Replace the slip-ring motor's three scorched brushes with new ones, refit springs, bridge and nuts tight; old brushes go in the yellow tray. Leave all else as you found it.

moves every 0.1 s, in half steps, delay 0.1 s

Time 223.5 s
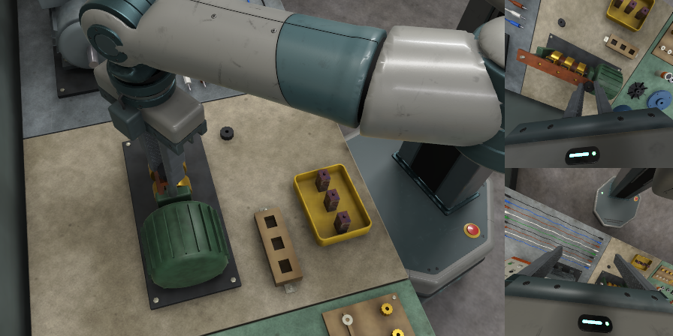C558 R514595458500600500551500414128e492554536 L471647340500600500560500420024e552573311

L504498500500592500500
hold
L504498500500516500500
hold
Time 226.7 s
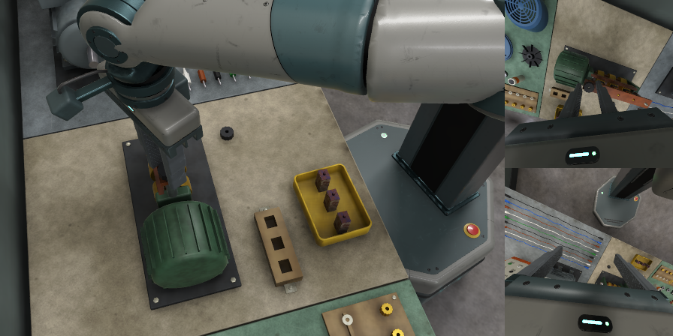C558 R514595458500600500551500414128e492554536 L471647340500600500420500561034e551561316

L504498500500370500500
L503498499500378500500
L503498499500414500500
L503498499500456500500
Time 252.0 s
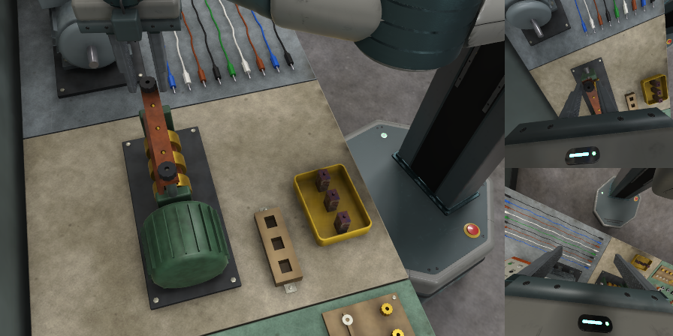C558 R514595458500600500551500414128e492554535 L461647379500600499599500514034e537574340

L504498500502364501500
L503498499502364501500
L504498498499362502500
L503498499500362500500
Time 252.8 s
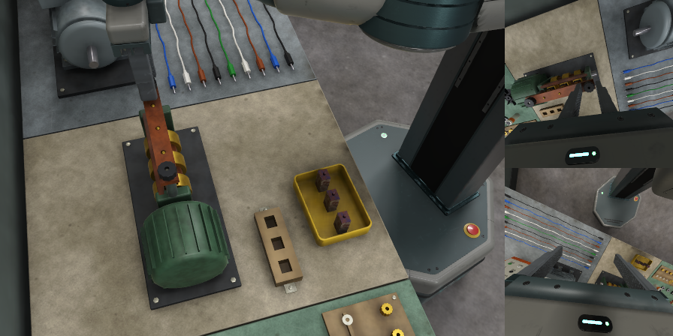C558 R514595458500600500551500414128e492554535 L461647379501600500467500595034e537569341

L504496498499362502500
L505498499500362500500
L504498500500364500500
L503498499500364500500
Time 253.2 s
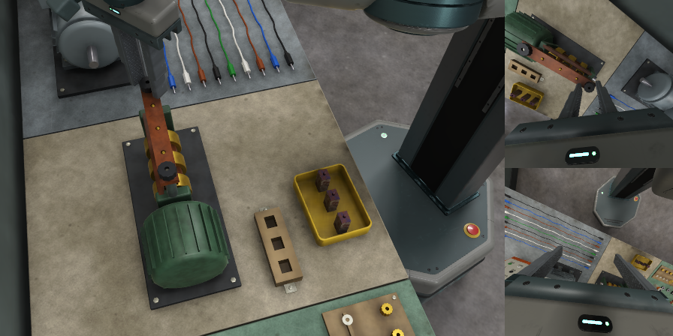C558 R514595459500600500551500414128e492554535 L461647379500600500413500549034e537566342

L503498499500364500500
L503498499500364500500
L503496499500370500500
L504496500500410500500
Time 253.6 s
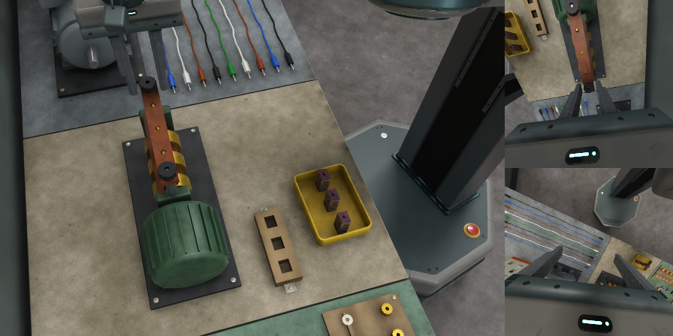C558 R514595458500600500551500414128e492554535 L461647379500600500405500469034e537563343

L504498500500454500500
hold
L504498498500496500465
hold
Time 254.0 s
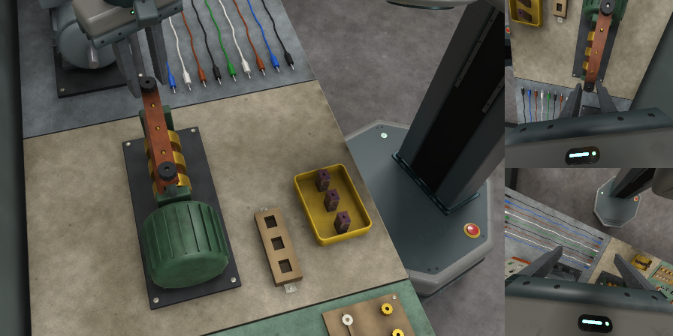C558 R514595459500600500551500414128e492554535 L461647379500600500418500442034e537562344

hold
hold
L504498498499508502500
L504498498499546502500
L504498498500590500500
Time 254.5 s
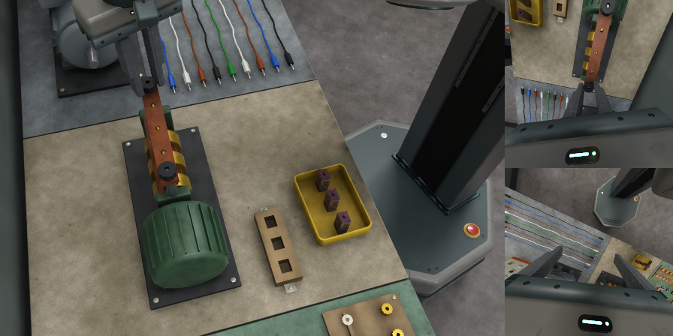C558 R514595459500600500551500414128e492554535 L461647379500600500417500445024e537562344

L504498498500622500500
L504498498500634500500
L504498498500636500500
L504498498500636500500
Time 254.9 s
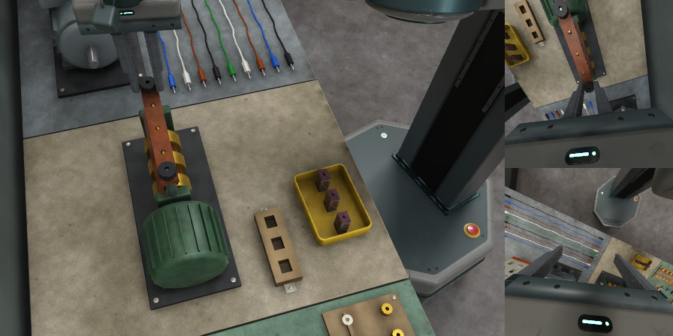C558 R514595459500600500551500414128e492554535 L461647379500600500401500512024e537565342

L504498498500636500500
L504498498500636500500
L504498498500636500500
L504498498500636500500
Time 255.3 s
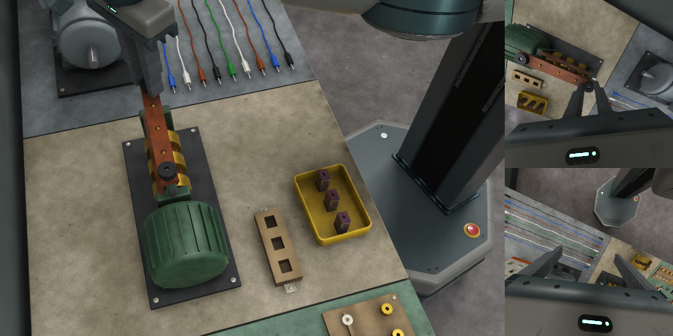C558 R514595459500600500551500414128e492554535 L461647379500600500434500575024e537568341

L504498498500636500500
L504498498500638500500e499512502
L504498498500638500500
L504498498500638500500
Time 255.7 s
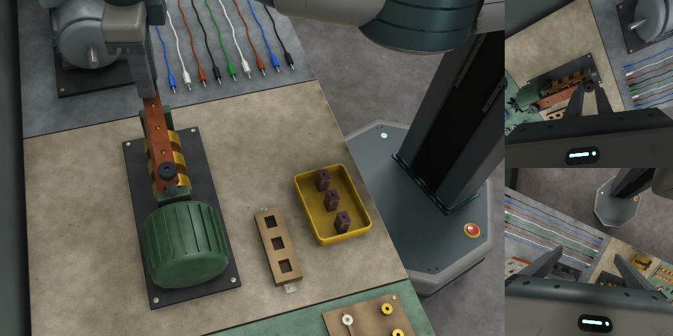C558 R514595459500600500551500414128e492554535 L461647379500600500521500598024e537570340

L504498498500636500500
L504498498500636500500
L504498498500636500500
L504498498500636500500
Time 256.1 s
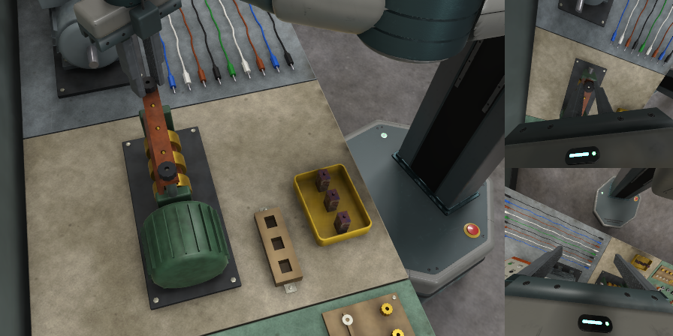C558 R514595459500600500551500414128e492554535 L461647379500600500580500559024e537572339

L504498498498636499500
L504498498498638499500
L504498498498638499500
L504498498500636500500
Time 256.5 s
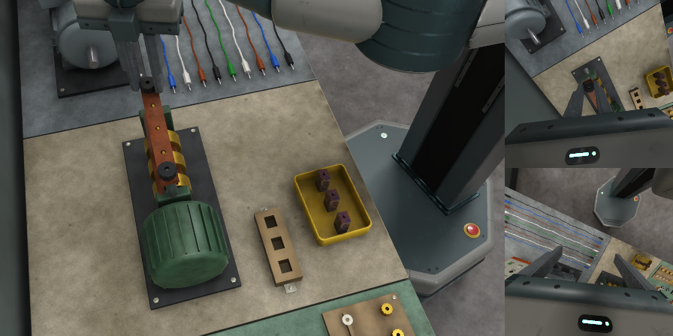C558 R514595459500600500551500414128e492554535 L461647379500600500596500471024e537575339

L504498498500636500500
L504498498498636499500
L504498498498638499500
L504498498500630500500
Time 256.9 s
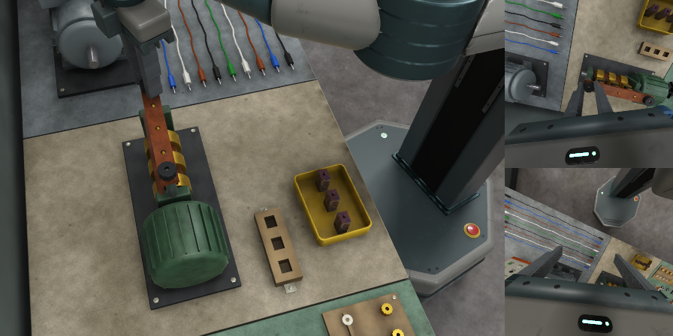C558 R514595459500600500551500414128e492554535 L461647379500600500543500410024e537576338

L504498498500590500500
L504498498499546502500
hold
hold
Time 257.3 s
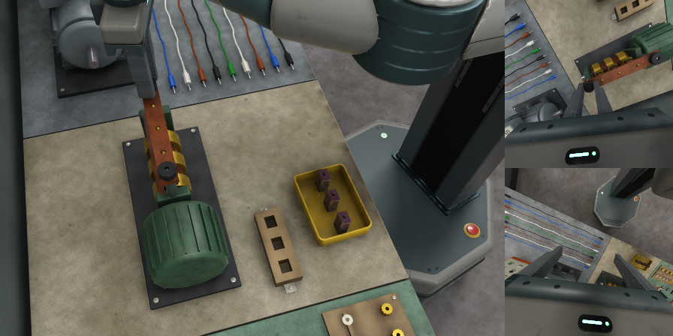C558 R514595459500600500551500414128e492554535 L461647379500600501495500400024e537577338

hold
L504498498500500500510
hold
hold
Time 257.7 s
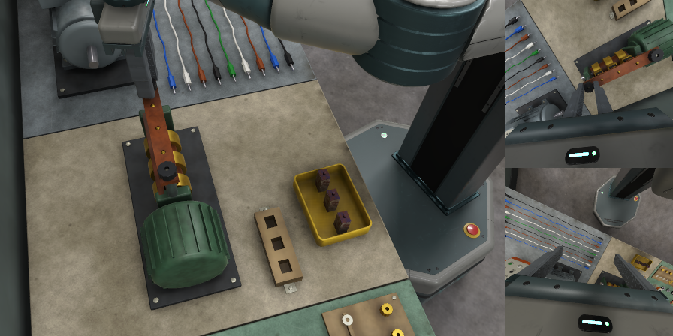C558 R514595459500600500551500414128e492554535 L461647379500600500493500400035e537577338

hold
L503498502500492500500
L503496502500454500500
L504496500500410500500
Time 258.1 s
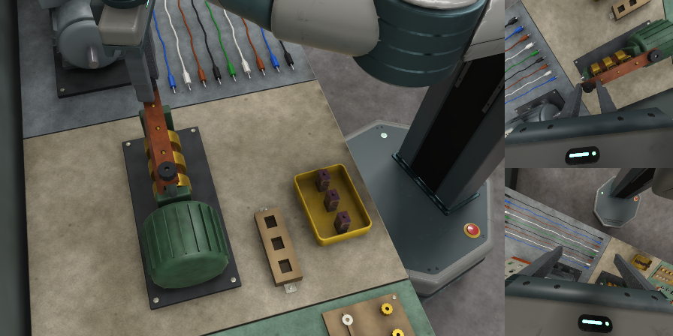C558 R514595458500600500551500414128e492554535 L461647378500600501494501400034e537577338

L503498499500378500500e499486509
L503498499500366500500
L503498499500364500500
L504498500500364500500
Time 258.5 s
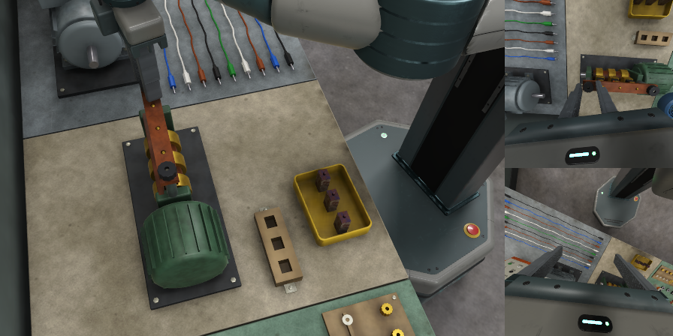C558 R514595458500600500551500414128e492554535 L461647379500600500563500422034e537575339

L503498499500364500500
L504498500500364500500
L503498499500362500500
L503498499500362500500
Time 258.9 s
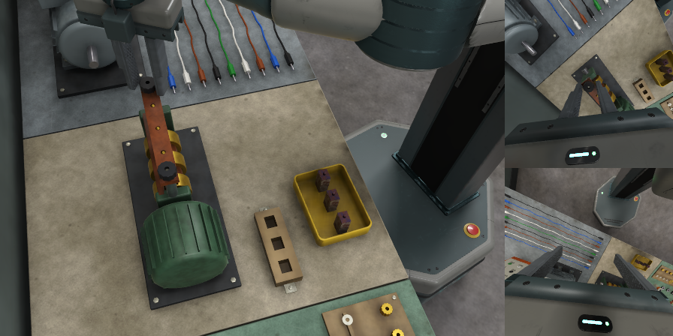C558 R514595458500600500551500414128e492554535 L461647379500600500600500493034e537573340

L503496499500364500500
L504496500499364502500
L505498499499364502500
L504498498499364502500
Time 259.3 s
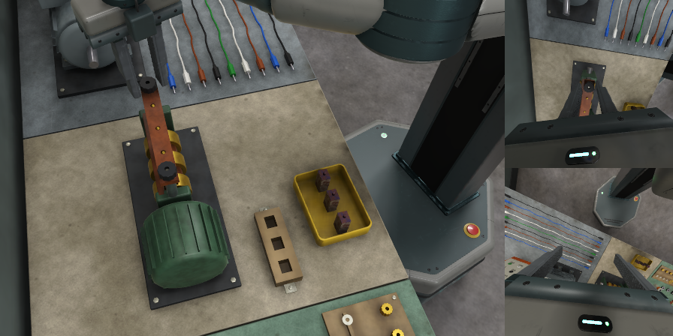C558 R514595459500600500551500414128e492554535 L461647379501600500579500561034e537572340

L504498498502364501500
L503498499502362501500
L503498499500362500500
L504498500500364500500
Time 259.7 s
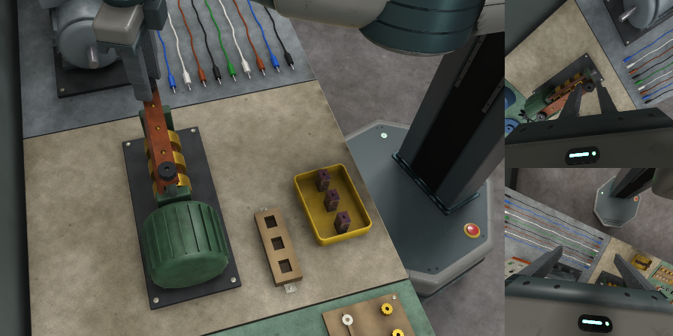C558 R514595458500600500551500414128e492554535 L461647379500600500508500600034e537570340

L504496500500364500500
L503496499500364500500
L503496499500362500500
L503498499500362500500e498486515
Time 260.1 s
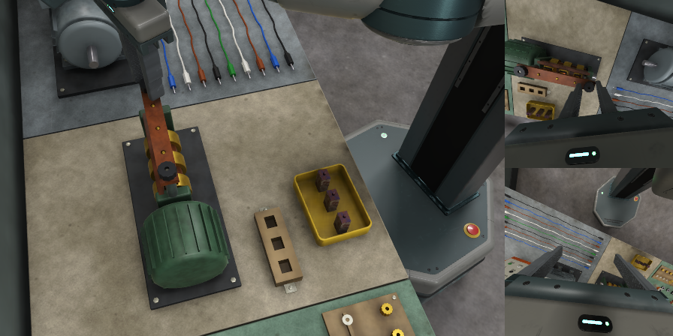C558 R514595459500600500551500414128e492554535 L461647379500600500432500573034e537568341

L503498499500364500500
L503498499500364500500
L505498499500364500500
L504498500500370500500
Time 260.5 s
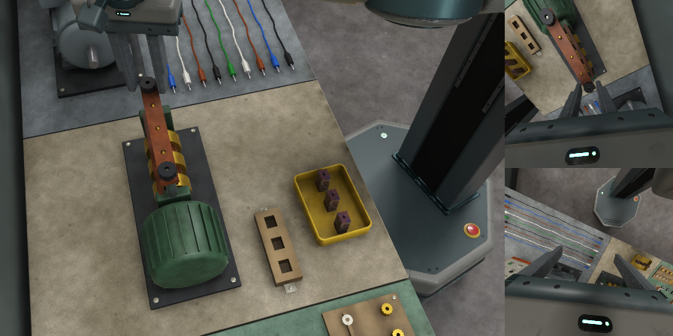C558 R514595459500600500551500414128e492554535 L461647379500600501401500489034e537564343

L504498500500410500500
L503498499500454500500
hold
L504498498500496500465
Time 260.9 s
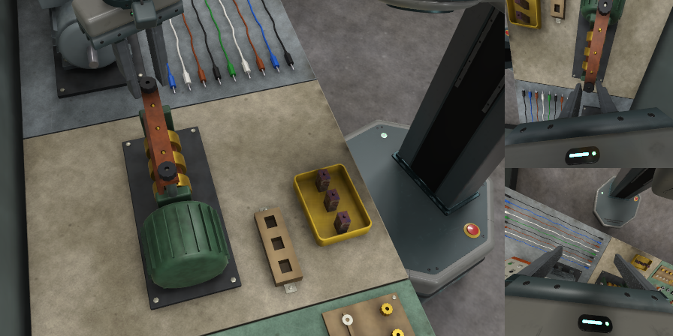C558 R514595459500600500551500414128e492554535 L461647379500600500418500443034e537562344

hold
hold
hold
L503498499499508502500
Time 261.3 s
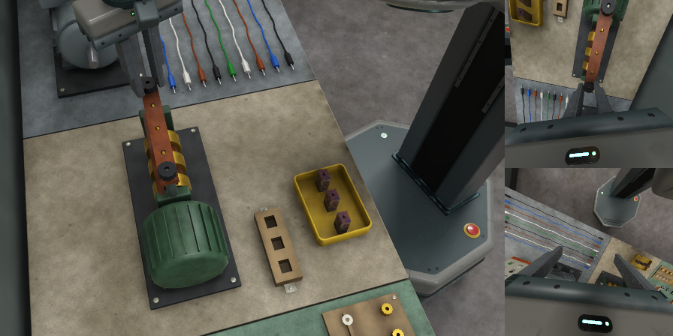C558 R514595459500600500551500414128e492554535 L461647379500600500419501442025e537562344

L503498499499546502500
L503498499499590502500
L503498499499622502500
L503498499499634502500
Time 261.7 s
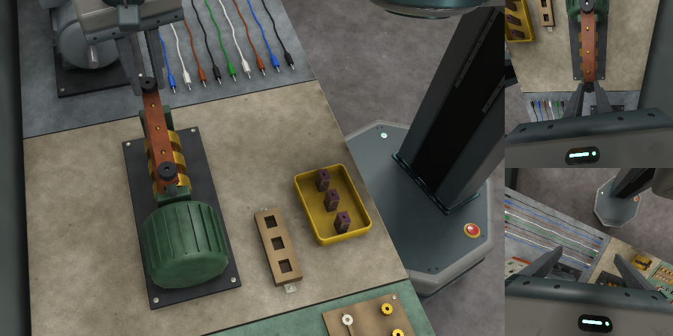C558 R514595458500600500551500414128e492554535 L461647379500600500404501472025e537563343

L503498499500636500500
L504498500502636501500
L505498499502636501500
L505498499500636500500
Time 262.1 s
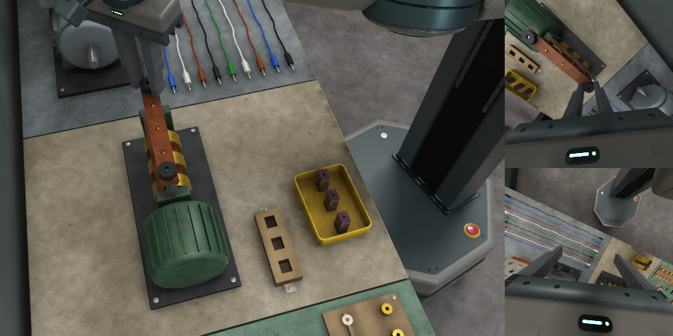C558 R514595458500600500551500414128e492554535 L461647379501600500420501560025e537567342

L505498499500636500500
L505498499500638500500
L505498499500638500500
L505498499500636500500
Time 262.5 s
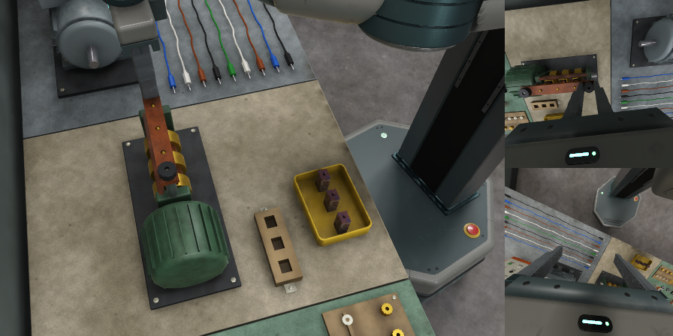C558 R514595459500600500551500414128e492554535 L461647379500600500480500598025e537570341

L505498499500636500500
L505498499500636500500e498510503
L505498499500638500500
L505498499500638500500
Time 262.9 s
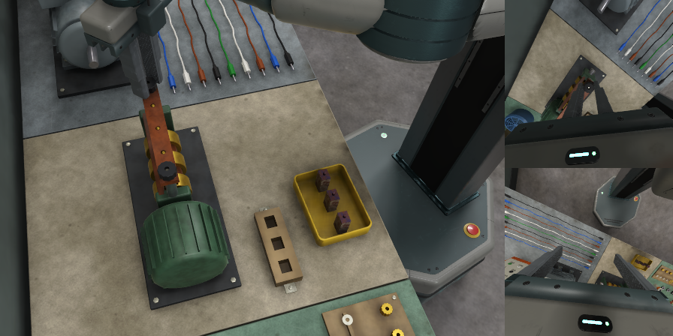C558 R514595459500600500551500414128e492554535 L461647379500600500566500575025e537572340

L504498498500636500500
L504498498500636500500
L504498498499636502500
L504498498499636502500
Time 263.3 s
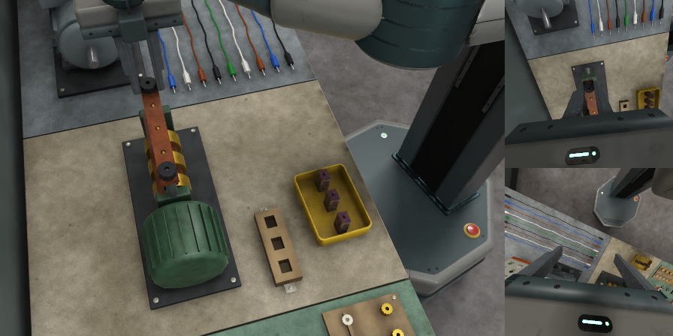C558 R514595459500600500551500414128e492554535 L461647379500600500600500501025e537574339

L504498498499636502500
L504498498499638502500
L504498498499638502500
L504498498500638500500
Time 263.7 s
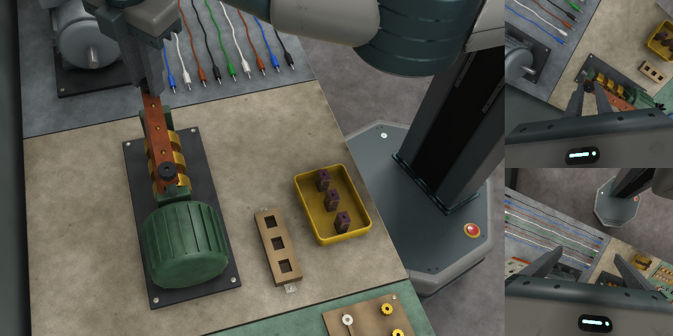C558 R514595459500600500551500414128e492554535 L461647379500600500576500435025e537575339

L504498498500636500500
L504498498500628500500
L504498498500590500500
L504498498500548500500
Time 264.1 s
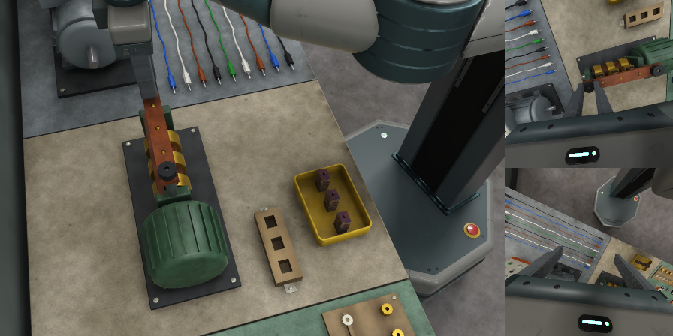C558 R514595459500600500551500414128e492554535 L461647379500600500506500400025e537577339

hold
hold
hold
L504498498500498500510
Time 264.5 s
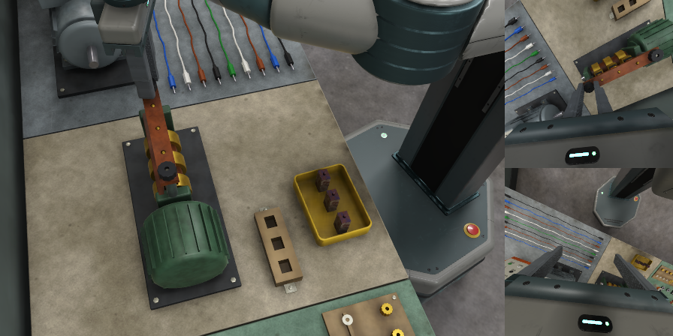C558 R514595459500600500551500414128e492554535 L461647379500600500493500400025e537577339

hold
hold
hold
L503496502500492500500
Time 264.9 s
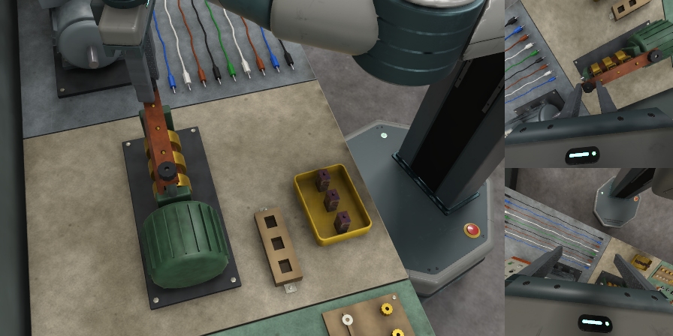C558 R514595458500600500551500414128e492554535 L461647378500600500494500400035e537577338

L503496502500456500500
L503496499500416500500
L503498499499386502500
L503498499499376502500
